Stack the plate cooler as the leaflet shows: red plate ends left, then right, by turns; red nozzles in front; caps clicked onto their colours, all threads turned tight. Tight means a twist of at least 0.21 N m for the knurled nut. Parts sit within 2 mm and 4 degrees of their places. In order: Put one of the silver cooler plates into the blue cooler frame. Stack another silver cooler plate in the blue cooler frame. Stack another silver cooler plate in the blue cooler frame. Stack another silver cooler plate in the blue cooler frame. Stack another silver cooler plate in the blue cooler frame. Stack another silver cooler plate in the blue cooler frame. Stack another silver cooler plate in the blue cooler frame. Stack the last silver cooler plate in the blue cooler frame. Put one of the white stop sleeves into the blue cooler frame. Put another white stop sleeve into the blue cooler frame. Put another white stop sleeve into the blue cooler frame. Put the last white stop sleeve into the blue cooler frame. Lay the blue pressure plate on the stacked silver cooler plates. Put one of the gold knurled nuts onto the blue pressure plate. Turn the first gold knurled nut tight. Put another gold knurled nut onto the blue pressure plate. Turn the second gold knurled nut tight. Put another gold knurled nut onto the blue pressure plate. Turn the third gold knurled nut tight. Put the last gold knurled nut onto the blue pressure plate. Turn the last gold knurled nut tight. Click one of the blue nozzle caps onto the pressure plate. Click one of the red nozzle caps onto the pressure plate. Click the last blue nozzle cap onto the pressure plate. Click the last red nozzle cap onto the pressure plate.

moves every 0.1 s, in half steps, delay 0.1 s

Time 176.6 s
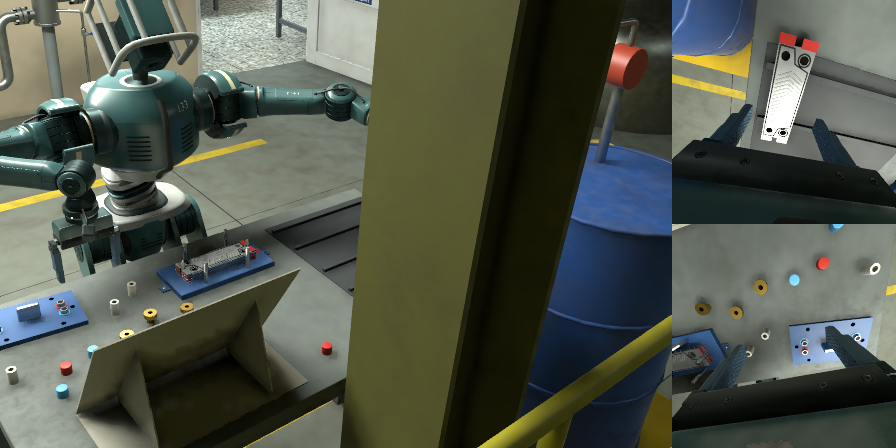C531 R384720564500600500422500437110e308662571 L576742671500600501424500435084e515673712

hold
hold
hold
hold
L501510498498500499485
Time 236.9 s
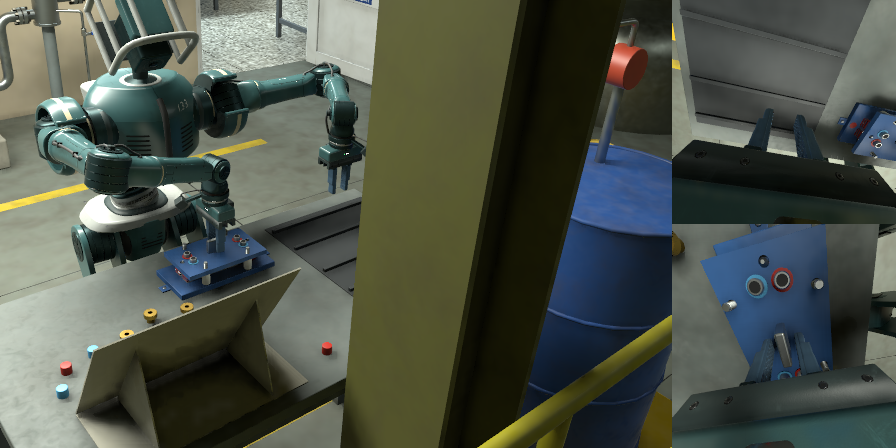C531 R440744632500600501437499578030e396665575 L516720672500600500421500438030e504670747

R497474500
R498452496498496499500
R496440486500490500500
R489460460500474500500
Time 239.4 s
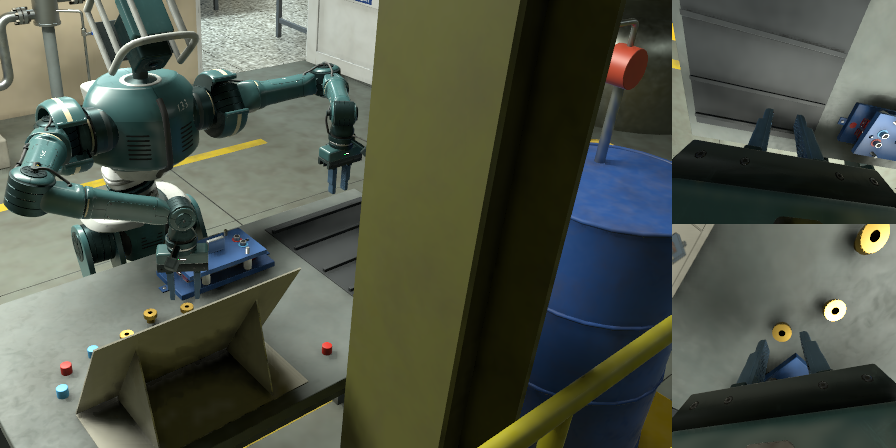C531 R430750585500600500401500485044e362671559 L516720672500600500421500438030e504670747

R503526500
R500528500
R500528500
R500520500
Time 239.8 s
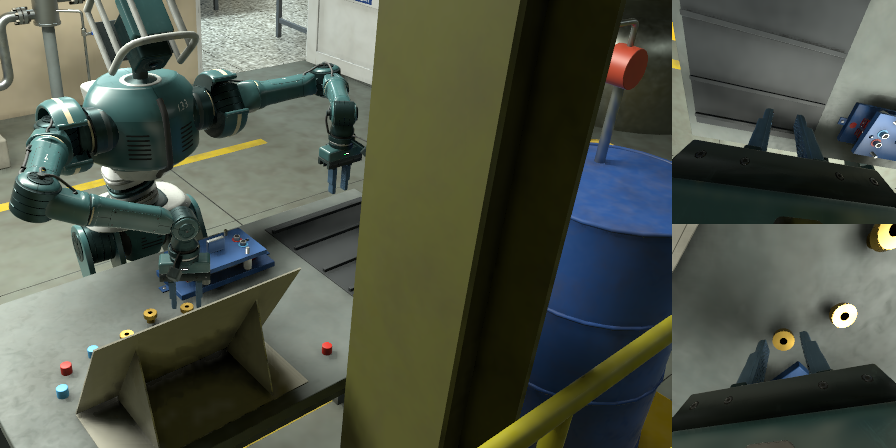C531 R430756585499600500401499485044e364674559 L516720672500600500421500438030e504670747

R500510500
R498504499
hold
hold
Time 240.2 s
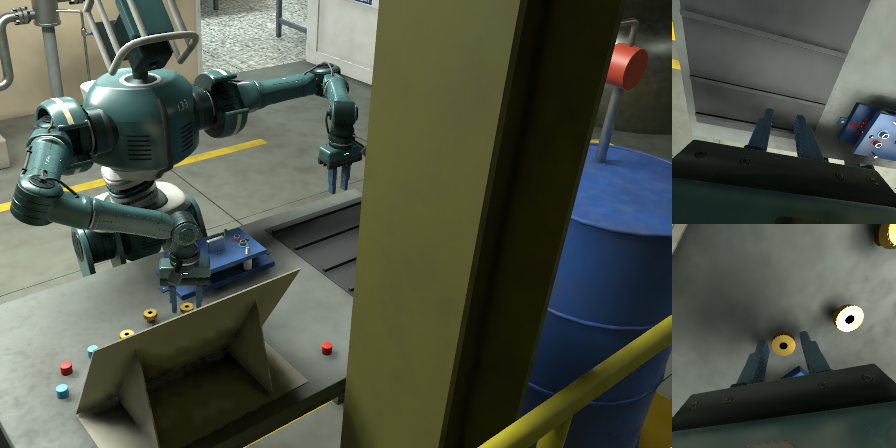C531 R430758584499600500401499485044e364675559 L516720672500600500422500438030e504670747

hold
R500500500500498500480
hold
R500500500500500500500
hold
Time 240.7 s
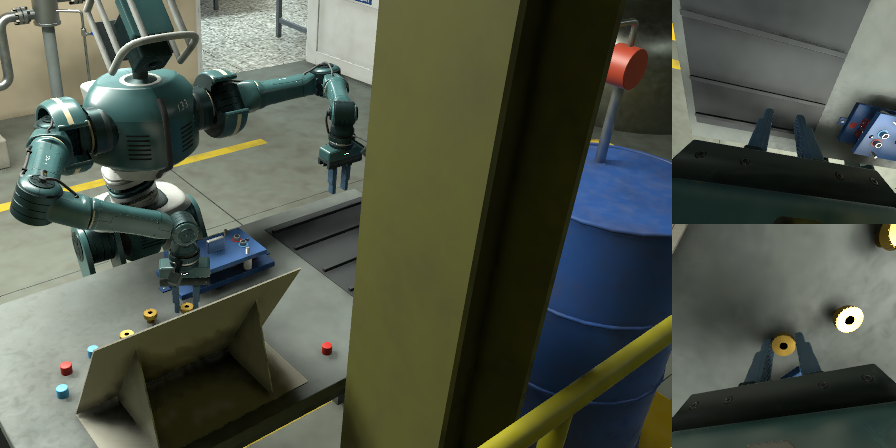C531 R430758584499600500401499484030e364675559 L516720672500600500422500438030e504670747

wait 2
R500492500
R500478500
R502456504500498500500
R502434510500492500500
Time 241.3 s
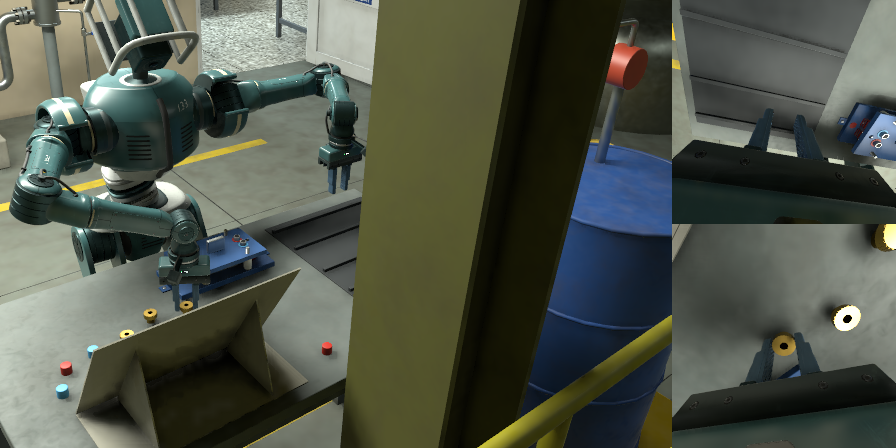C531 R430753585499600500401499484029e363673559 L516720672500600500421500438030e504670747

R505430525500480500500
R510440547500462500500
R517448571500444500500e537466512
R522446590500430500500
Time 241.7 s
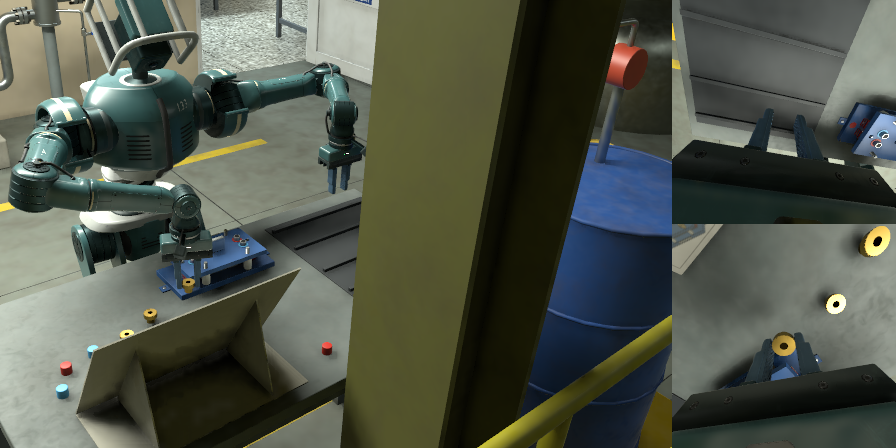C531 R432739595500600500410500457029e367665561 L516720672500600500422500438030e504670747

R521450592500428500500
R518460576500438500500
R511478553500458500500
R506498528500476500500
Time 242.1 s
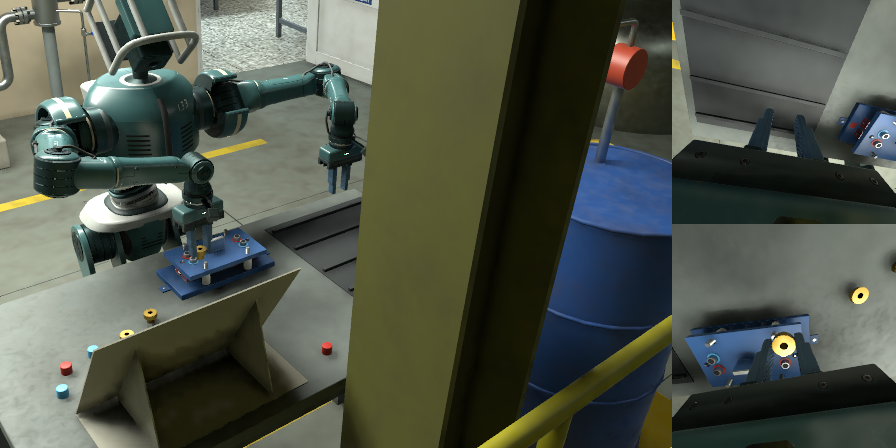C531 R436730611500600499438500422029e377661565 L516720672500600500421500438030e504670747

R503510513
R502514504503498500500
R500510500
R500504500500500500500
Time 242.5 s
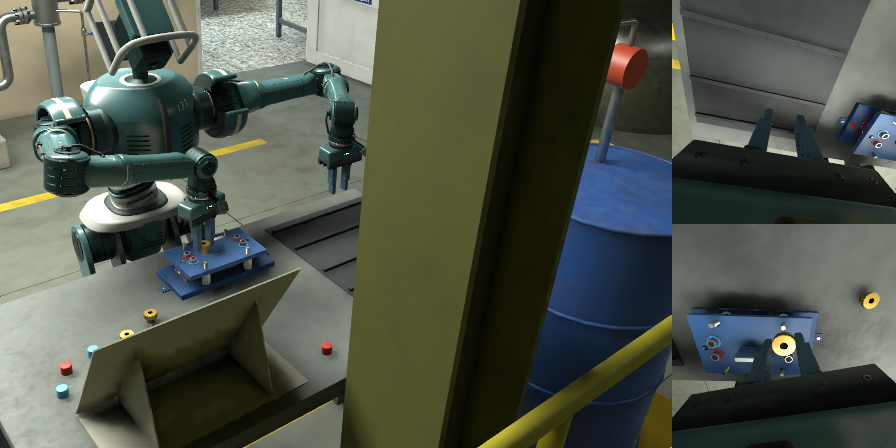C531 R436732613500600501441501419029e378663565 L516720672500600500421500438030e504670747

R500500500
hold
hold
hold
R500504500
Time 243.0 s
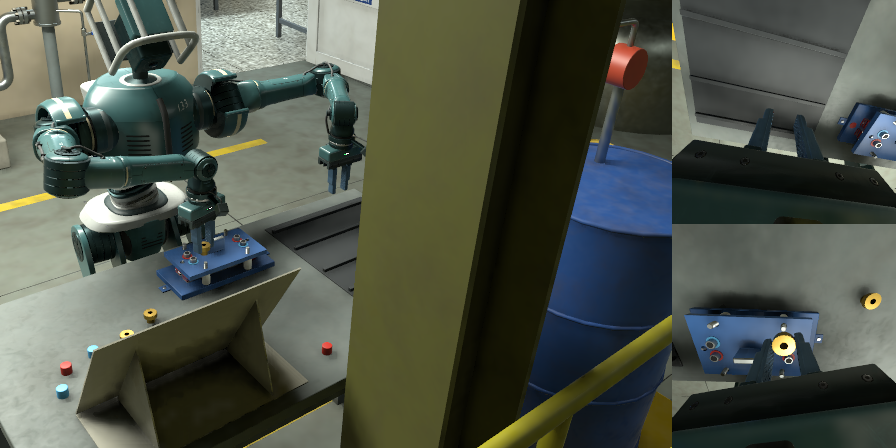C531 R436733613500600500441500419029e379663565 L516720672500600500422500438030e504670747

R501510498
R501518498
R501522498
R501522498
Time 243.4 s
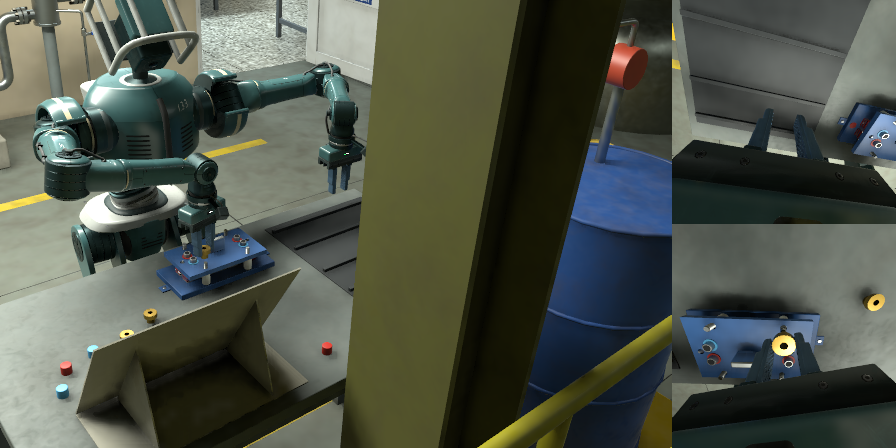C531 R437736612500600500441500419029e379665565 L516720672500600500422500438030e504670747

R501518498
R501516498
R500514500
R500516500
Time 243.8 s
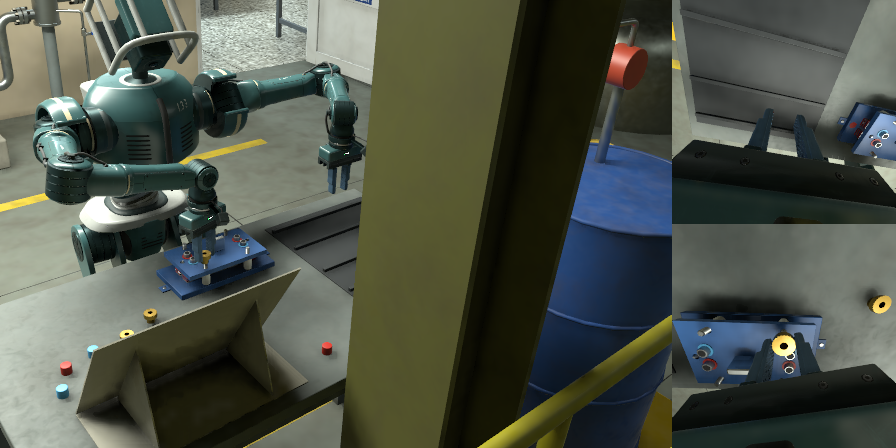C531 R437739612500600500441500419030e379666565 L515719672500600500421500438030e504669747

R501516498
R501514498
hold
hold
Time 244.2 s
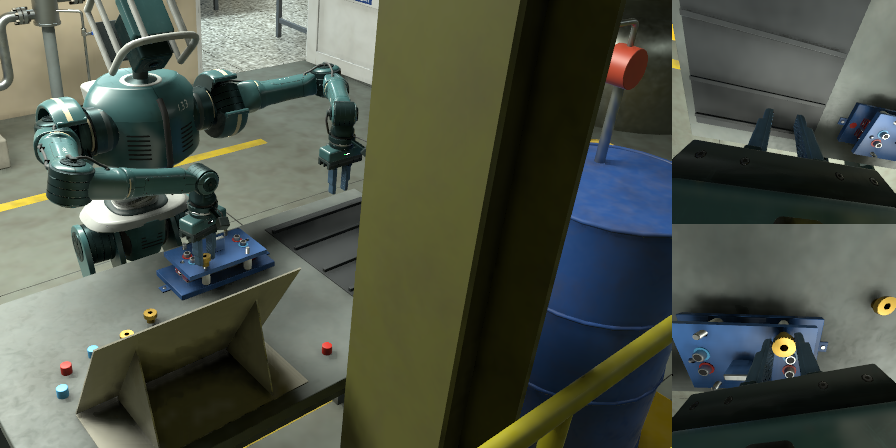C531 R437741612500600500441500419029e380667565 L516720672500600500422500438030e504670747

hold
R500490500
R500478500
R500464500
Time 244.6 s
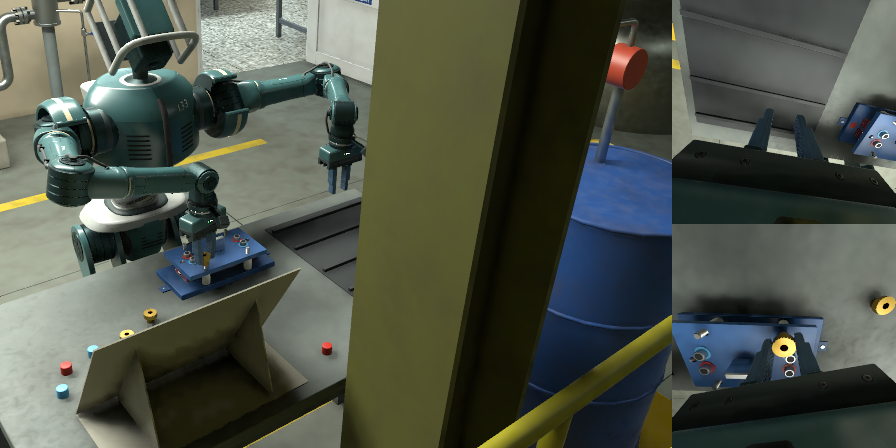C531 R437738612500600500441500419029e380666565 L516720672500600500422500438030e504670747

R500458500e495468503
R500468500499500502500e499474504
R499482502
hold
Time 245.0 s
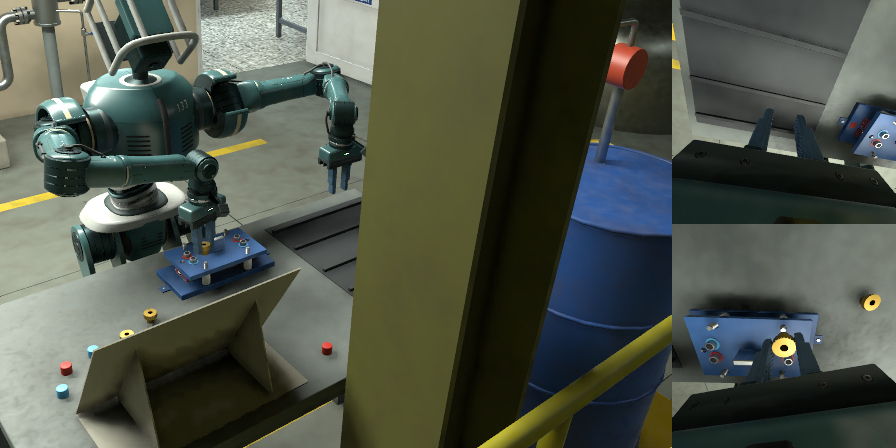C531 R437732612500600500441500419029e379662566 L516720672500600500422500438030e504670747

R500498500
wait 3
R500506500502500501500
R500512500503500505500
R502522501506500508500
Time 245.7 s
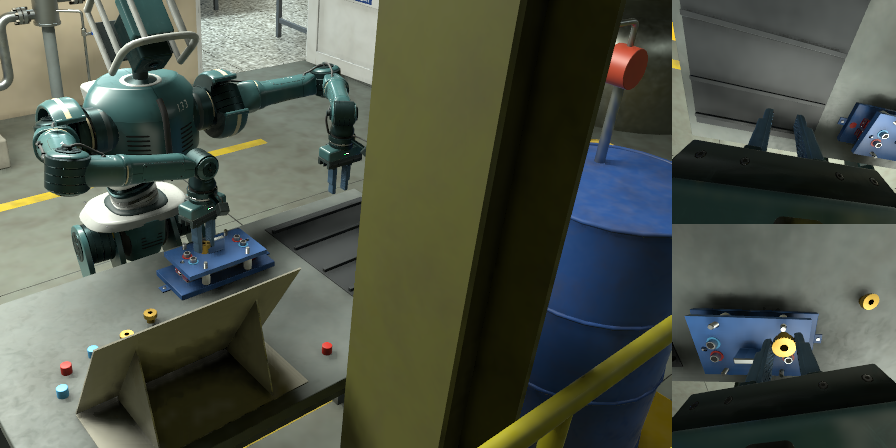C531 R437733612499600501441500419029e379663566 L516720672500600500421500438030e504670747

R502528501508500509500
R500526500506502508500
R498520499
R500516500
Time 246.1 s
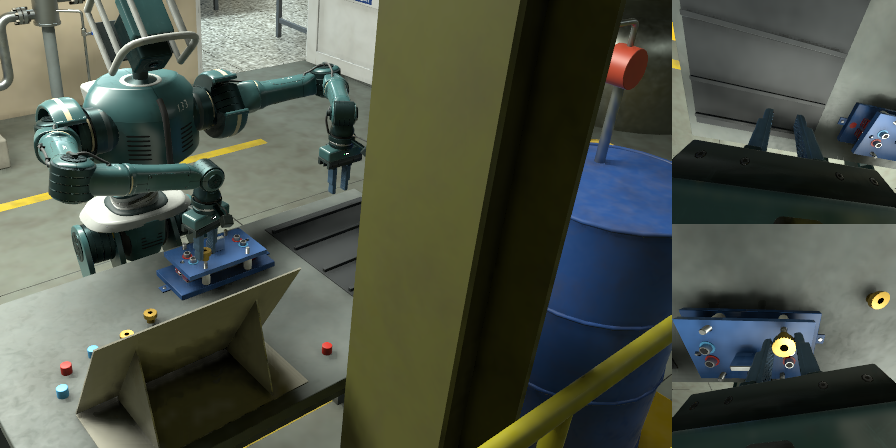C531 R437738613493600505441500419029e381667566 L516720672500600500421500438030e504670747

R500514500
R500514500
R500510500
hold
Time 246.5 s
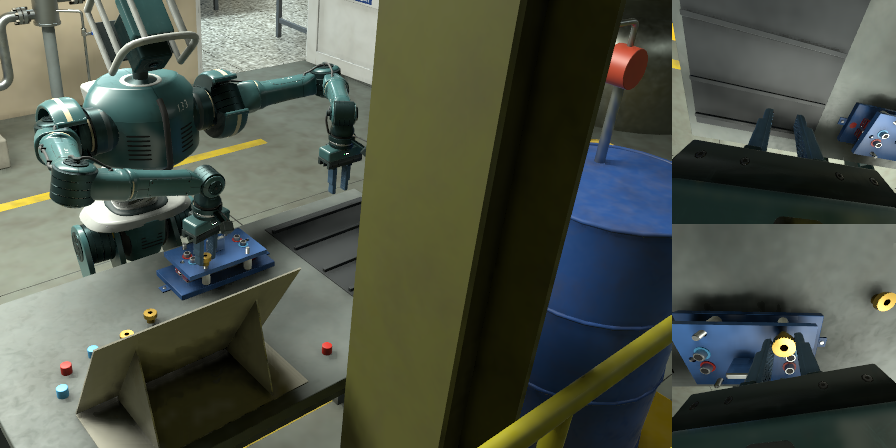C531 R437741612493600505441500419029e381668566 L516720672500600500421500438030e504670747

hold
R499502502502500501513
hold
hold
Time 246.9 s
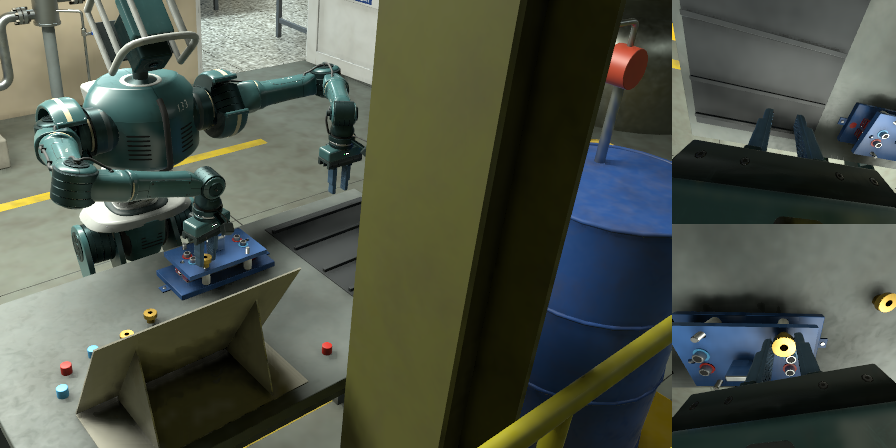C531 R437742613492600506441500419034e381669566 L516720672500600500422500438030e504670747

hold
R500498500498500499500
R500496500495500493500
R500494500492500488500
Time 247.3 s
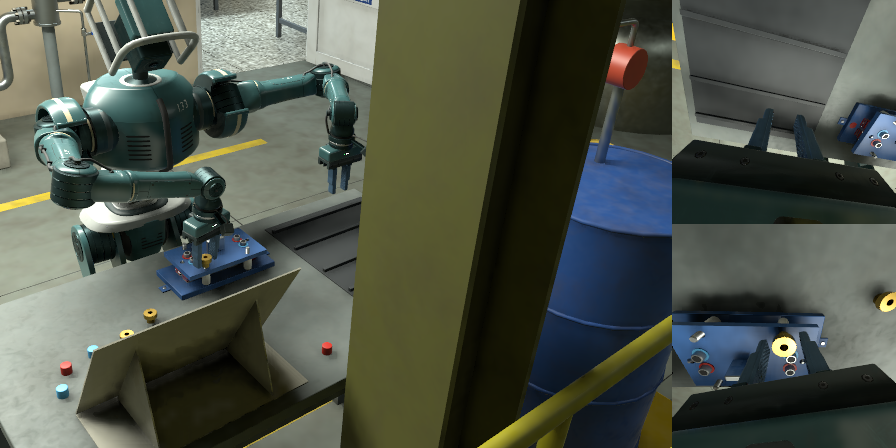C531 R437742613493600505441500419042e381668565 L516720672500600500422500438030e504670747

R497496500492500491500
R500498500495500493500
hold
hold
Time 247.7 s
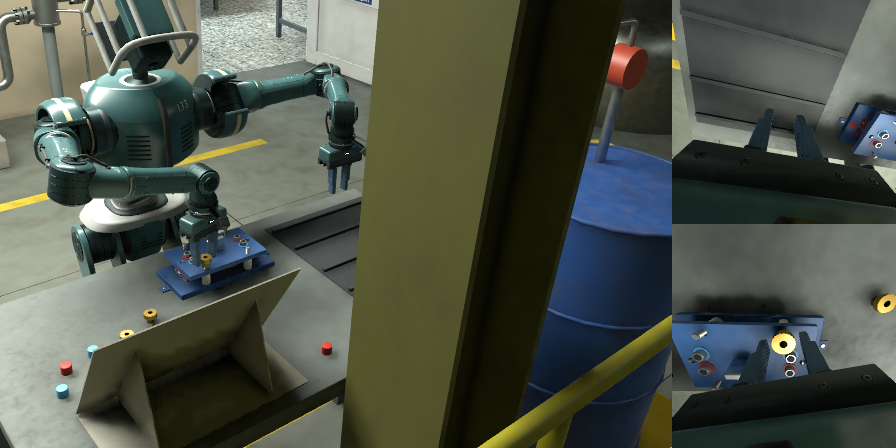C531 R437741613500600500441500419042e380667565 L516720672500600500422500438030e504670747

R498500499500474500495
R498500499499446502500
R500500500499418502500
R500498500502398501500
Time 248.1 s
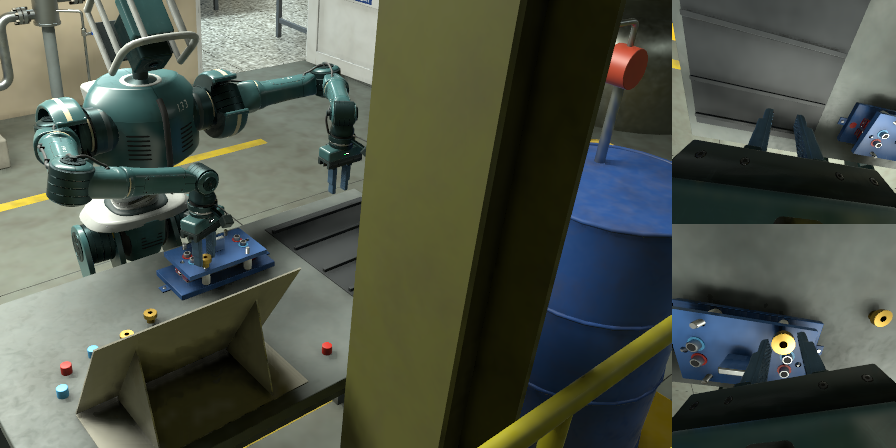C531 R437741612500600500474500403037e380667565 L516720672500600500421500438030e504670747

R500498500502392501500e502500501
R500500500500402500500
R500500500500434500500
R500500500500470500500
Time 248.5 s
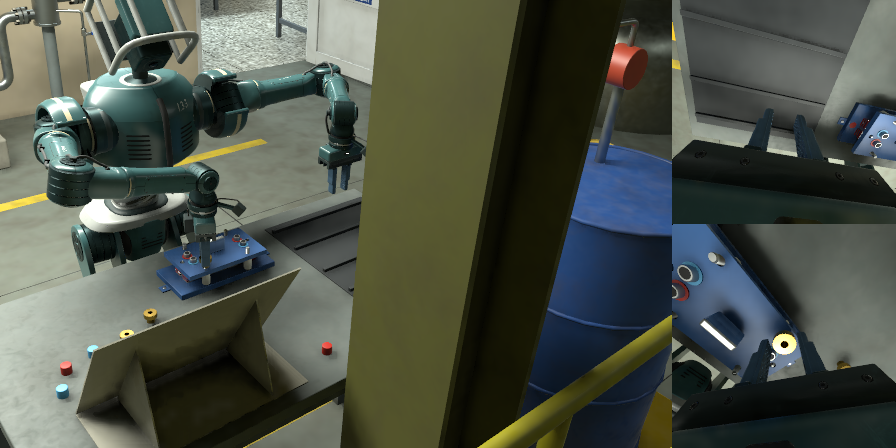C531 R437741612500600500542501409037e380668565 L516720672500600500421500438030e504669747

R500500500500490500500
hold
hold
R500500500500526500488
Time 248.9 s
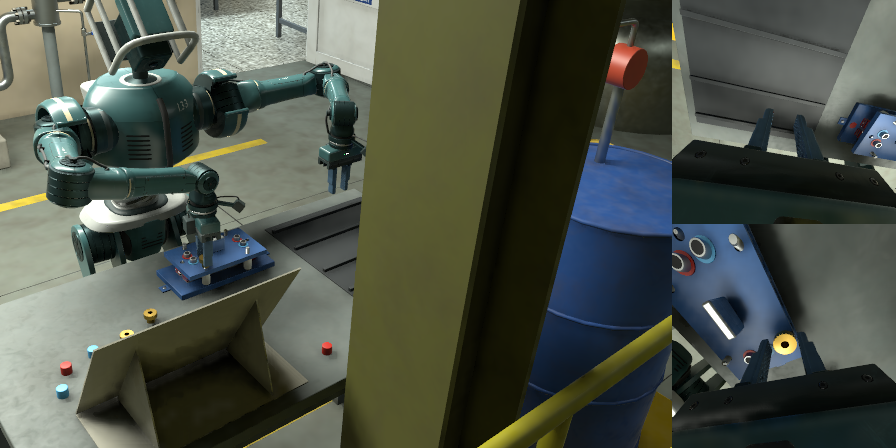C531 R437741612500600501546501411037e380668565 L516720672500600500421500438030e504670747

R500500500500554500500
R500500500498582499500e503494503
R499500502500604500500
R499500502501614498500
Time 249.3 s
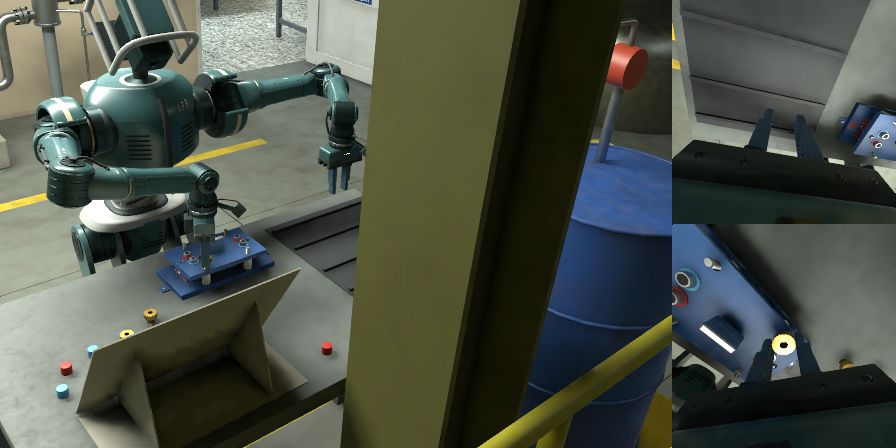C531 R437741612500600500489500401029e380667565 L516720672500600500422500438030e504670747

R499500502501618498500e499492502
R499500502501618498500
R497500500500618500500
R498500499500616500500
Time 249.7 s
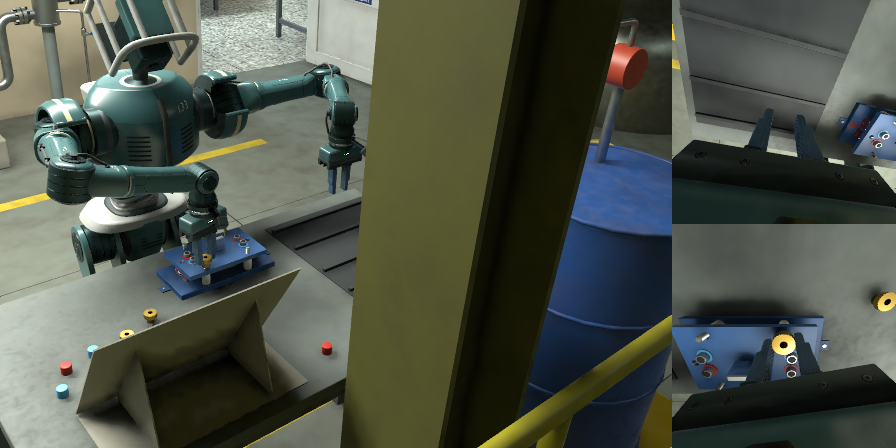C531 R437741612500600500416500445029e380666565 L516720672500600500422500438030e504670747

R498500499500618500500
R498500499500618497500
R498500499500618497500e500492500
R497500497500618500500
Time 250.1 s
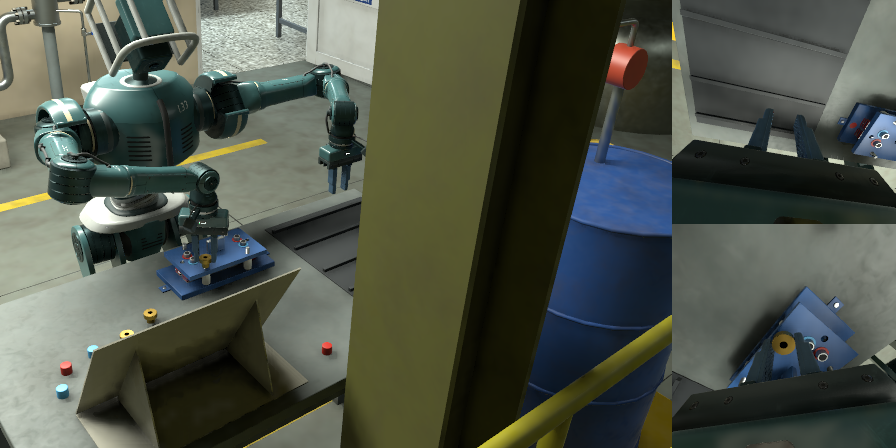C531 R437741613501600500405501531029e380666566 L516720672500600500421500438030e504670747

R496500499500616500500
R496500499500616500500
R496500499500616500500e499490502
R494500501500618500500
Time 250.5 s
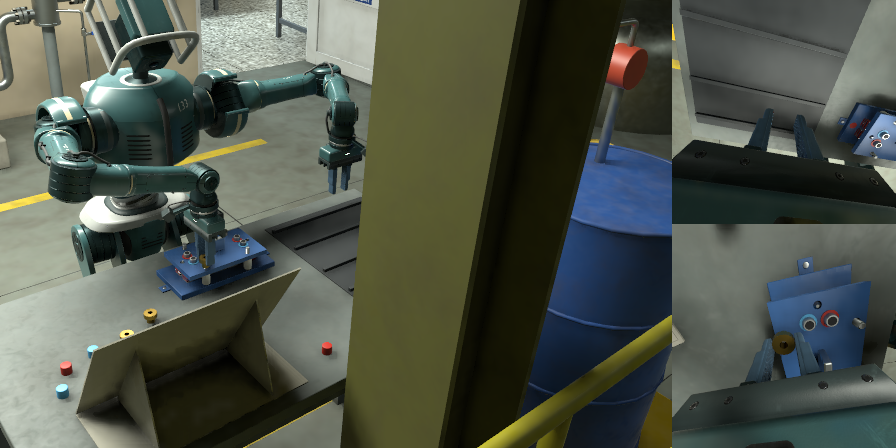C531 R437741612500600500454500589029e381665566 L516720672500600500421500438030e504670747

R497500500498616499500
R497500500500616500500
R497500500500616500500
R497500500500618500500
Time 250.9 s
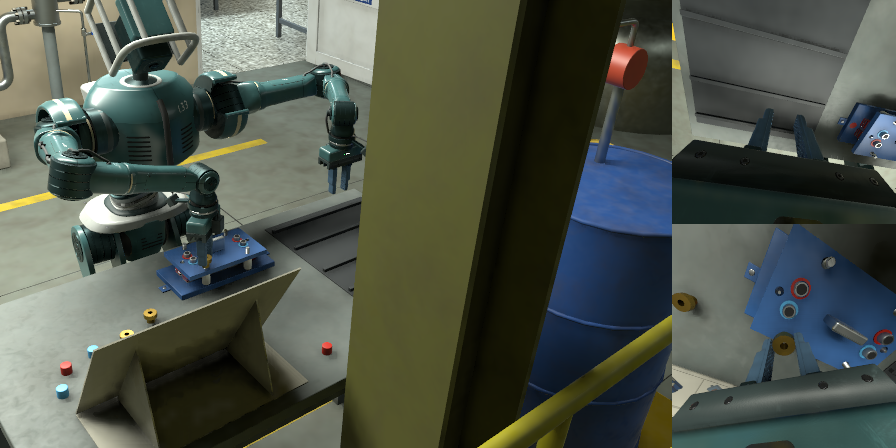C531 R437741612500600500549500587029e381664566 L516720672500600500422500438030e504670747

R497500500500618500500e502490501
R497500500498618499500
R497500500498616499500
R497500500501616498500
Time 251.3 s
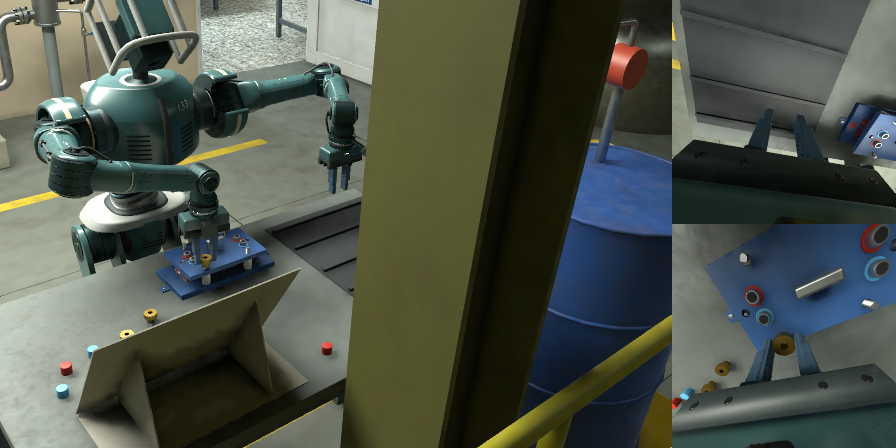C531 R437741612500600499596500528029e381663566 L516720672500600500421500438030e504670747

R497500500501612498500
R497500500500590500500e500488503
R497500500500558500510
R497500500500508500509
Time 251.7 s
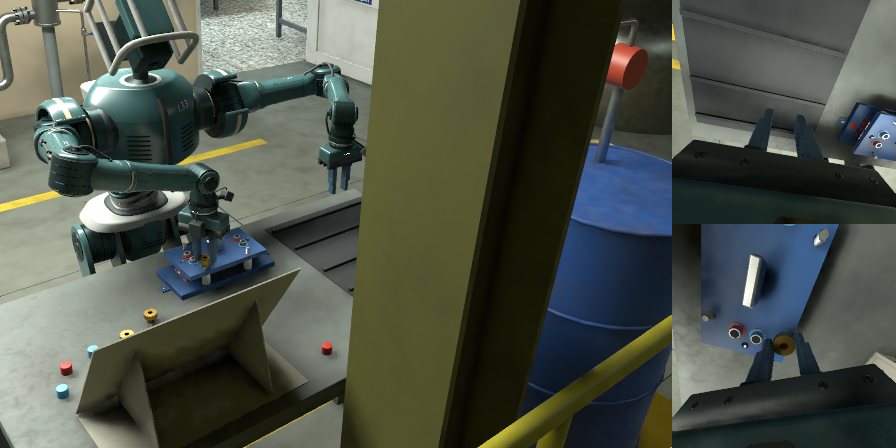C531 R437741612500600500588500453031e381661567 L516720672500600500422500438030e504670747

R497498500500460500500
R500500500500420500500
R501500498499394502500
R501500498499386502500
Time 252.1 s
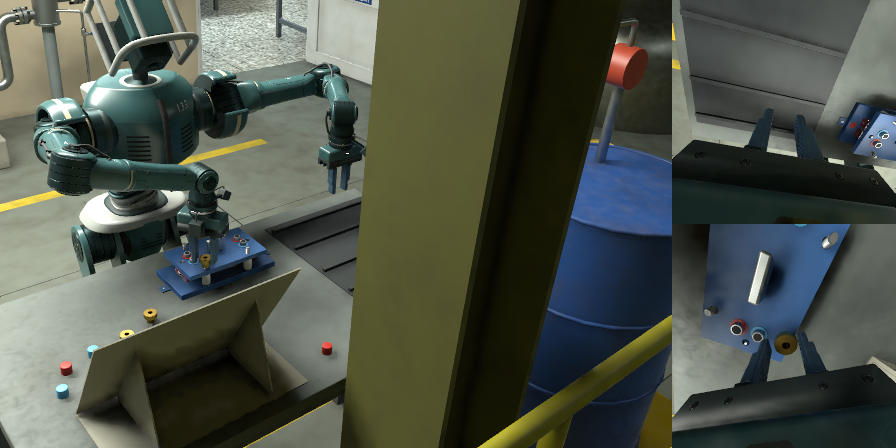C531 R437741612500600500600500503038e381663566 L516720672500600500422500438030e504670747

R500500500499384502500
R500500500500384503500e501504498
R500500500500382503500
R500500500500382500500
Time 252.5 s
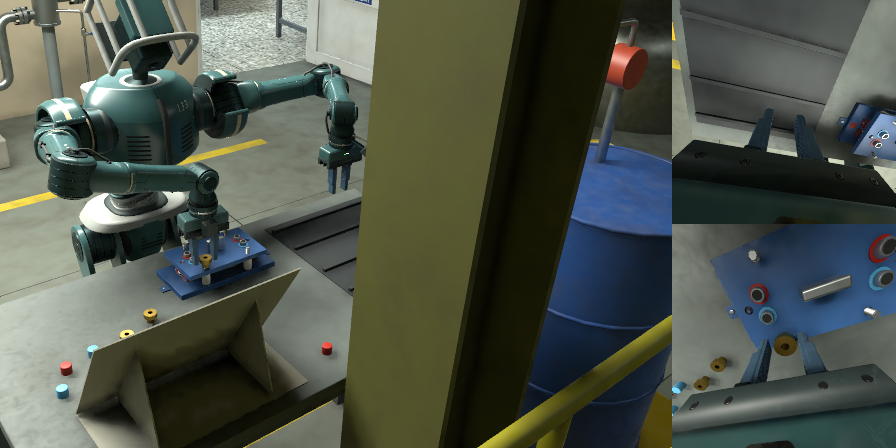C531 R437741612499600499561501579038e381664566 L516720672500600500421500438030e504669747

R500500500500382500500
R500500500500384500500e499498502
R500500500500382503500
R500500500500382503500
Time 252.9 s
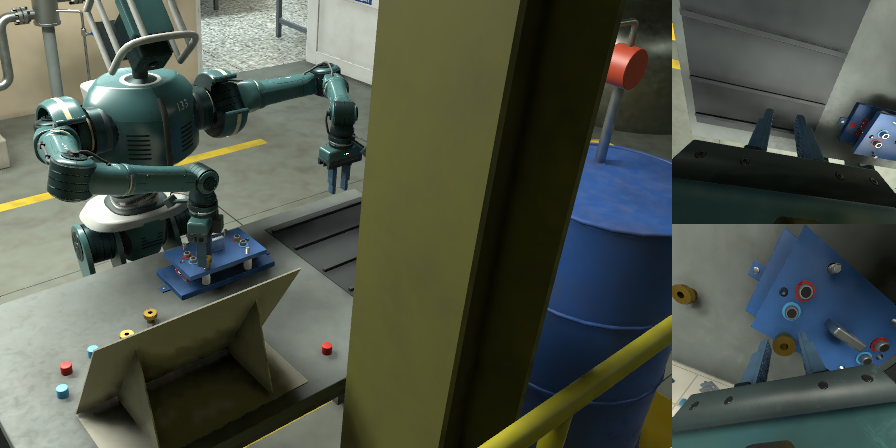C531 R437741612500600500476500597038e381664566 L516720672500600500422500438030e504670747

R502500501500384500500
R500500500500384500500
R500500500499384502500e498498499
R500500500499382502500
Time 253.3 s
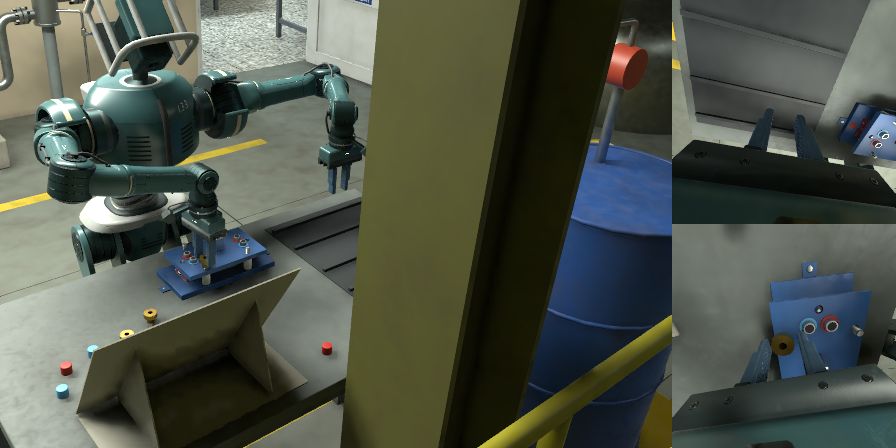C531 R437741612500600499410500543038e380666566 L516720672500600500422500438030e504670747

R500500500500382503500
R500500500500384503500
R500500500499384502500
R500500500500384500500e500498500
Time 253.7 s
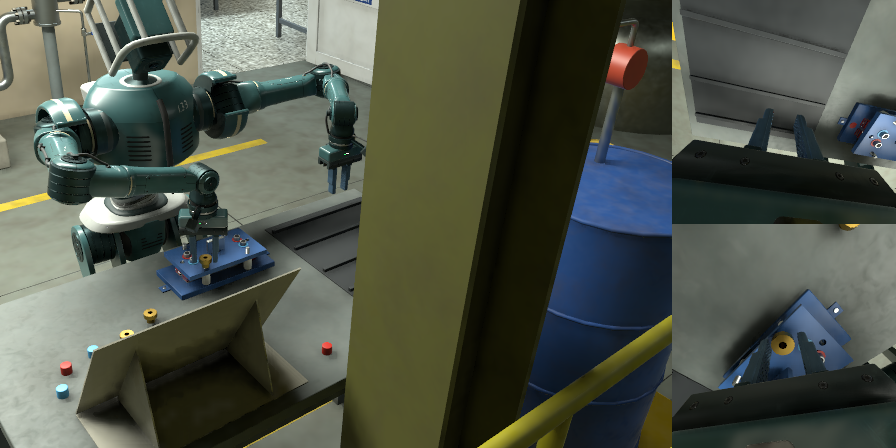C531 R437741612500600499405500468038e380667565 L516720672500600500421500438030e504670747

R500500500502384501500
R500500500500382503500
R500500500499382502500
R500500500499384502500
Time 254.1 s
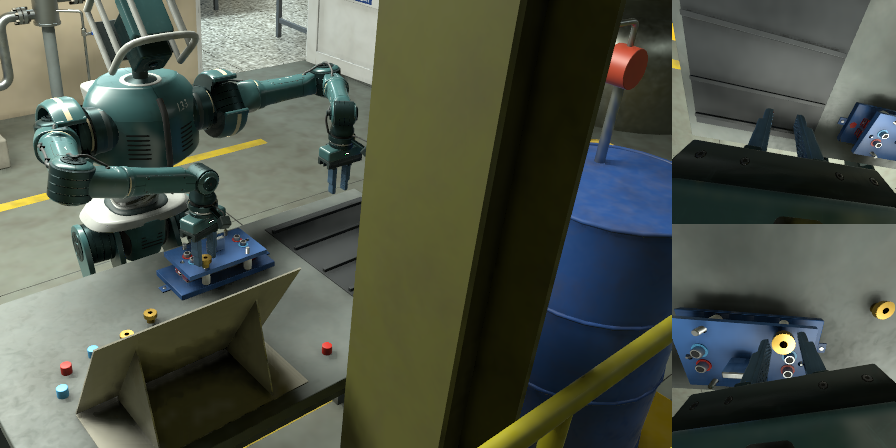C531 R437741612500600500465500406038e380667565 L516720672500600500421500438030e504670747

R498500499499390502500
R500500500500412500500
R500500500500440500500e502498501
R500500500500470500500
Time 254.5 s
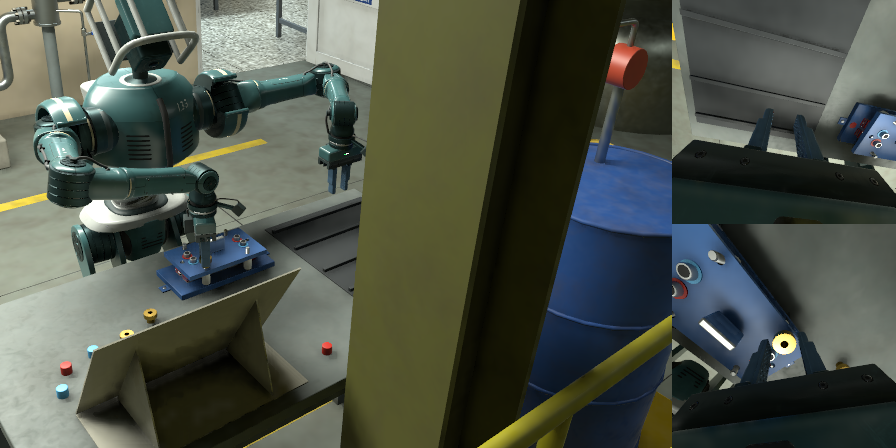C531 R437741612500600500537500407038e380668565 L516720672500600500421500438030e504669747

hold
hold
hold
R500500500500524500488
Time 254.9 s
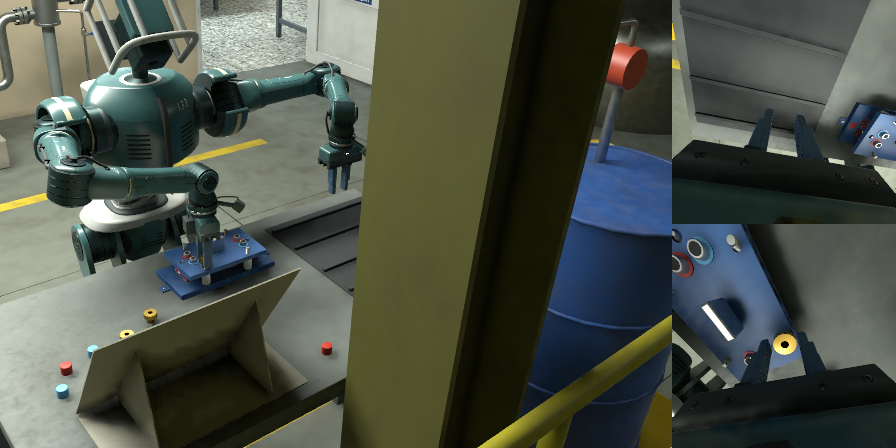C531 R437741612500600500542500409038e380667565 L516720672500600500421500438030e504669747

R500500500500554500500
R500500500500582500500
R499500502500604500500e503494503
R499500502500616500500
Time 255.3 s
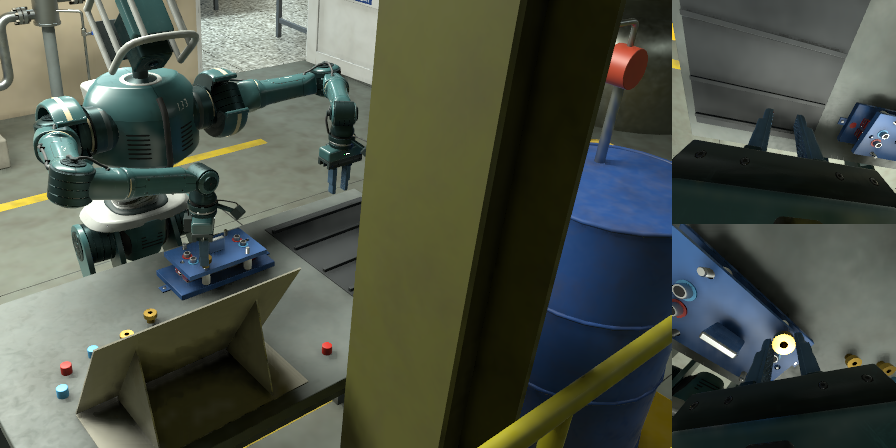C531 R437741612500600499488499401030e380667565 L516720672500600500422500438030e504669747

R500500500501616498496
R500500500501616498500e502498501
R500500500498618499500
R498500499498616499500
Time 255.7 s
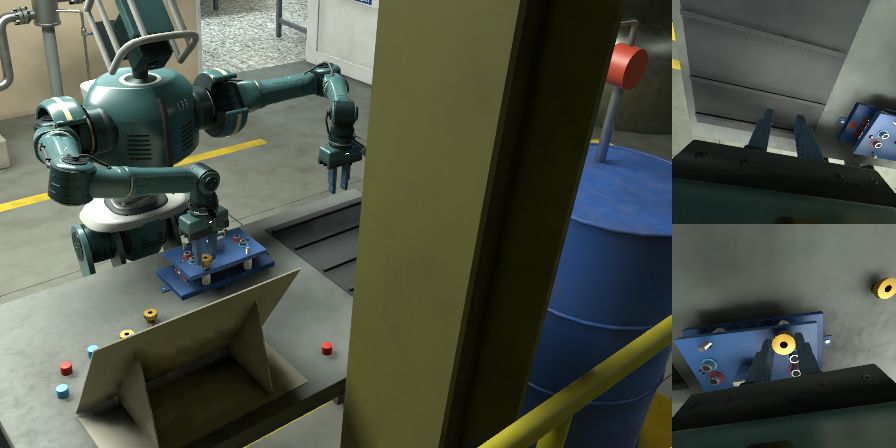C531 R437741612499600499410499456030e381666565 L516720672500600500422500438030e504669747

R498500499501616498500e499494502
R498500499501618498500
R498500499498616499500
R497500500498618499500
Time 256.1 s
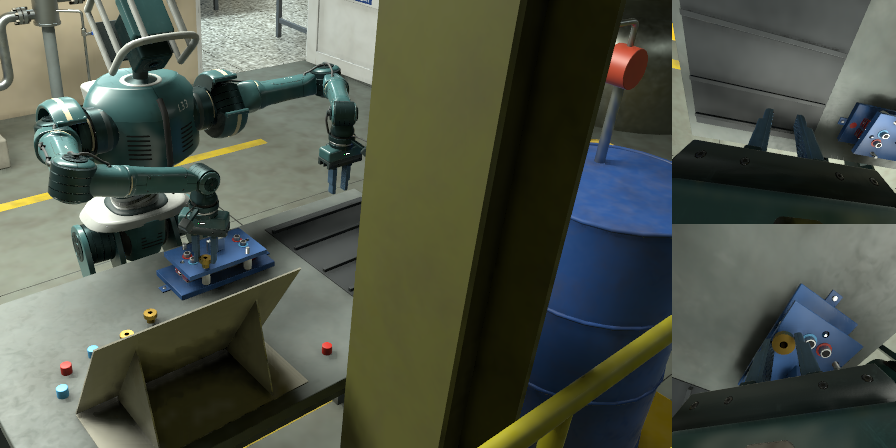C531 R437741612499600500409499542030e381666566 L516720672500600500422500438030e504670747

R496500499498616499500
R496500499500616500500e497490500
R496500499500616500500
R496500499500616500500
